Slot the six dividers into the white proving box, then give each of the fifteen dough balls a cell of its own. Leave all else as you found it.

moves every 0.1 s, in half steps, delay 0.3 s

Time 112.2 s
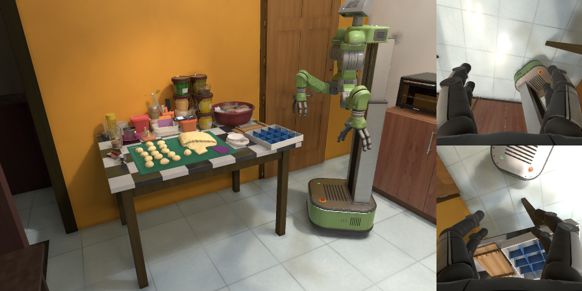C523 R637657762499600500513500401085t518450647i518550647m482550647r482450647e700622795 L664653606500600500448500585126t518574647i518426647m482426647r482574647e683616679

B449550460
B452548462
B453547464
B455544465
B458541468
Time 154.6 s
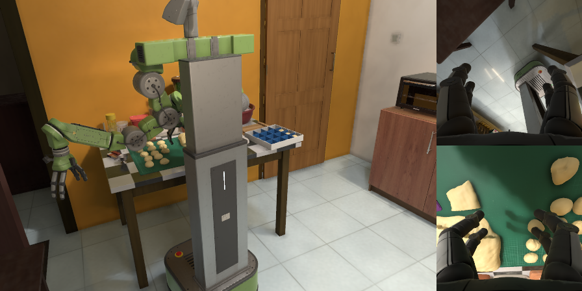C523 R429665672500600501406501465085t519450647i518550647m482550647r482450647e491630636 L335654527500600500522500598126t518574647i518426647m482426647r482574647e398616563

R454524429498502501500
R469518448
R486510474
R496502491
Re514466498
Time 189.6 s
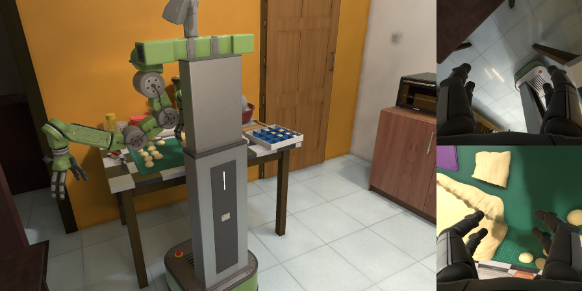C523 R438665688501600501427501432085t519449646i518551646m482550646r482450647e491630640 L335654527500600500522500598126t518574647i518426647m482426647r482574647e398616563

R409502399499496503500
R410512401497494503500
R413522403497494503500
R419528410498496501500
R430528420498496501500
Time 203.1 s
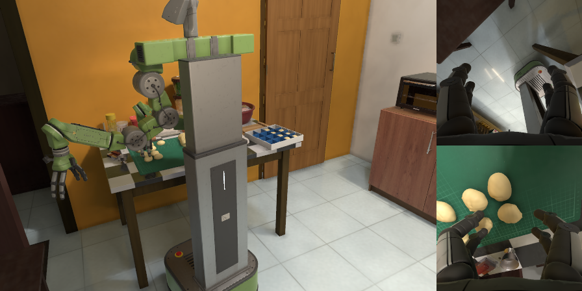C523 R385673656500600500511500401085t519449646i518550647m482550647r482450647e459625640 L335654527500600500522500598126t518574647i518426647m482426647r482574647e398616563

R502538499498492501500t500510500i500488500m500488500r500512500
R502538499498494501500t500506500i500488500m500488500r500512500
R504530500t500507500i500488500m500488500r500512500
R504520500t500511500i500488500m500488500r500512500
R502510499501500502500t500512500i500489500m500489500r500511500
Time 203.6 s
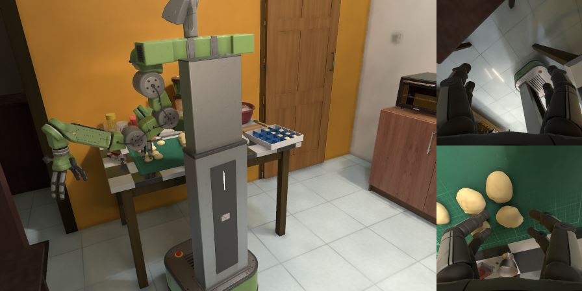C523 R385678656500600500515500401064t519460646i518540647m482540647r482460647e460627640 L335654527500600500522500598126t518574647i518426647m482426647r482574647e398616563

R502504499t500511500i500495500m500495500r500506500
Rt500505500i500496500m500495500r500505500
Rt500501499m500496499r500503499
Rt500503499i500493498m500492498r500507498
Rt500504499r500507498
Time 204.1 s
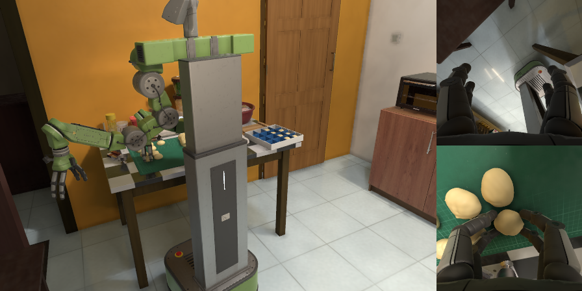C523 R385683656500600500516500401035t519474647i518525647m482526647r482475647e460628640 L335654527500600500522500598126t518574647i518426647m482426647r482574647e398616563

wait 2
Rm500495499
R502496499
R502480499
R504460500i500496499r500504499
R511446506500502500500
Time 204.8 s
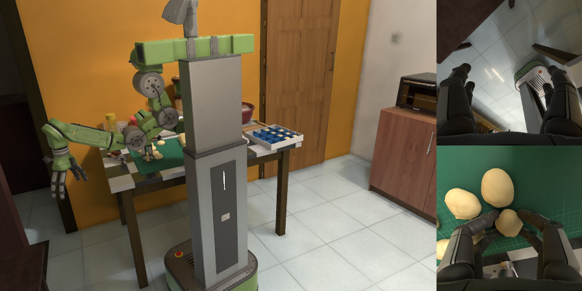C523 R385684656500600500516500401028t519477646i518521646m482522646r482479646e461628640 L335654527500600500522500598126t518574647i518426647m482426647r482574647e398616563

R525438515500506500500m500496499
R551438534500512500500t500503499i500497500
R576446551500518500500m500496499
R596462564499520498500
R607476569499522498500
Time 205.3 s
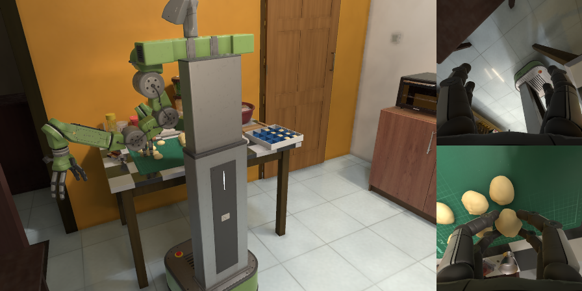C523 R388673658500600500514500401027t519477646i518520645m482521646r482480646e462627640 L335654527500600500522500598126t518574647i518426647m482426647r482574647e398616563

R610490570501522497500t500502500m500496499r500504499
R611496572501524497500i500497499
R609500573501524497500
R610502575501522497500
R611502574499522498500i500498500m500497500r500502500
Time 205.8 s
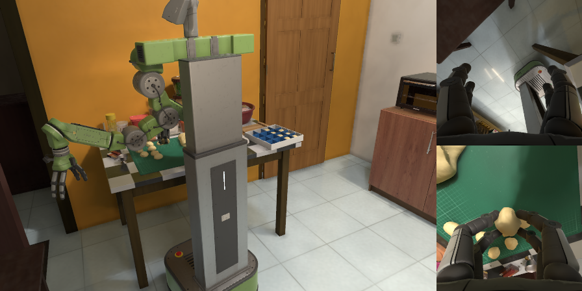C523 R412664675499600500496500400025t519478646i518519646m482521646r482480646e478627642 L335654527500600500522500598126t518574647i518426647m482426647r482574647e398616563

R611500572499522498500t500501500i500499500m500498500r500501500
R611500572501522497500m500499500
R612500571501522497500i500499500
R615500568501524497500r500501500
R619502562501524497500t500501500
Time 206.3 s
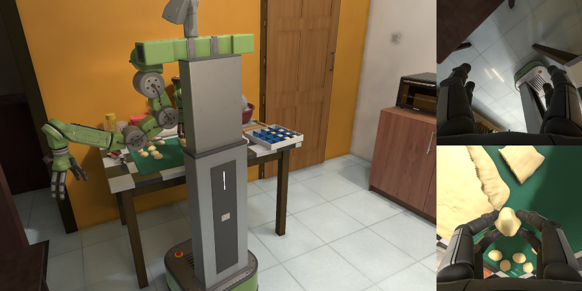C523 R441664694499600499475499403025t519478646i518519646m482520646r482480646e491627642 L335654527500600500522500598126t518574647i518426647m482426647r482574647e398616563

R623502551502522499500
R627500545502522499500i500499500
R627500541501522497500
R630500537501522497500
R631500534501522497500
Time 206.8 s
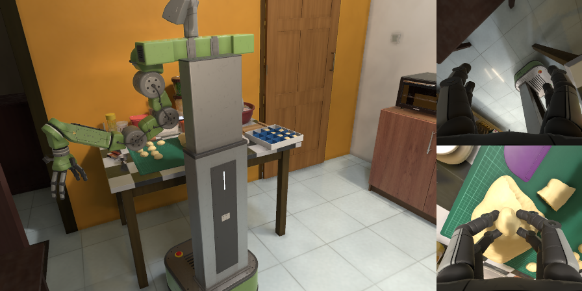C523 R471664711499600499456499410026t519478647i518520646m482521646r482480646e497626644 L335654527500600500522500598126t518574647i518426647m482426647r482574647e398616563

R630500533501524497500
R628502533501524497500
R628502533499522498500
R630500533499522498500
R630500533501524497500
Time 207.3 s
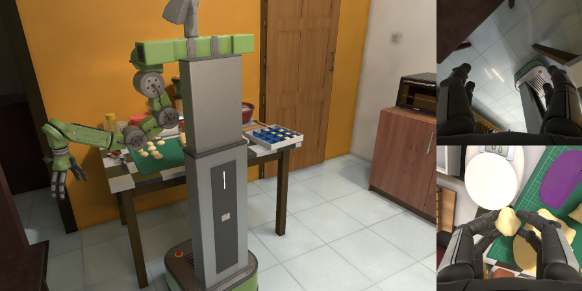C523 R504664721499600500438499421026t519478647i518520647m482521646r482480646e502625649 L335654527500600500522500598126t518574647i518426647m482426647r482574647e398616563

R631502534501522497500
R625508532501522497500i500499500
R613516529502520499500
R597520524502518499500
R575518518501514497500
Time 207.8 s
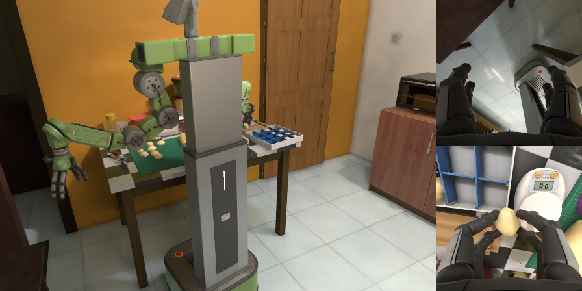C523 R538664731499600499423499436026t519478647i518520647m482521646r482480646e513623662 L335654527500600500522500598126t518574647i518426647m482426647r482574647e398616563

R552514513501510497500
R527508505
R509500500
hold
hold
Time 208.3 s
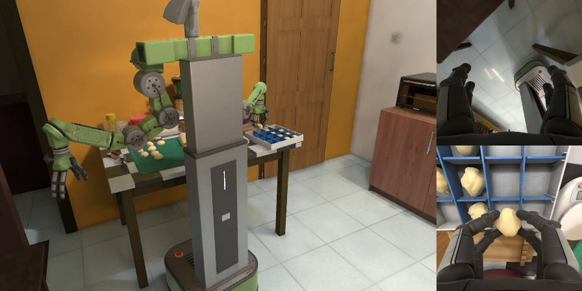C523 R561669737499600499415499448026t519478647i518520647m482521646r482480646e525620671 L335653527500600500522500598126t518574647i518426647m482426647r482574647e398616563

hold
hold
R499500498
hold
R499500498
Re495472494
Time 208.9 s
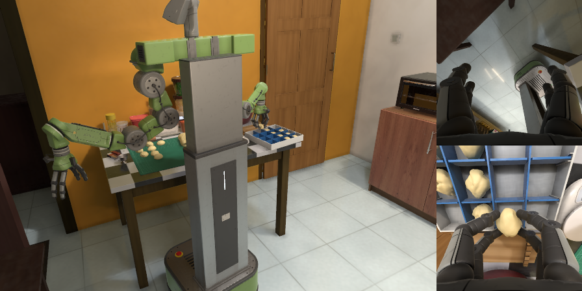C523 R562669737500600500414500448026t519478647i518520647m482521646r482480646e525620672 L335653527500600500522500598126t518574647i518426647m482426647r482574647e398616563

Re495470494
hold
R499500498
R500510500
R498520501
R498524501
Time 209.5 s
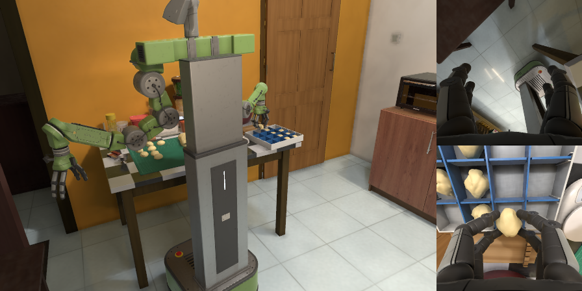C523 R562670737500600499414500448026t519478647i518520647m482521646r482480646e525619671 L335653527500600500522500598126t518574647i518426647m482426647r482574647e398616563

R500522500
R499518498
R499514498
hold
hold
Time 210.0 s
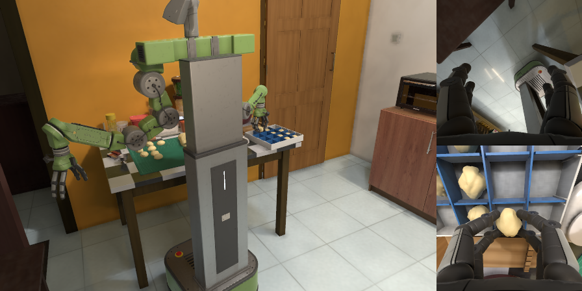C523 R562675738500600499415499448026t519478647i518520647m482521646r482480646e524621671 L335653527500600500522500598126t518574647i518426647m482426647r482574647e398616563

hold
hold
R501490497t500501500i500500499m500499500r500501500
R499478498t500493501i500508501m500508501r500492501
R491462495t500480501i500521501m500521501r500479501
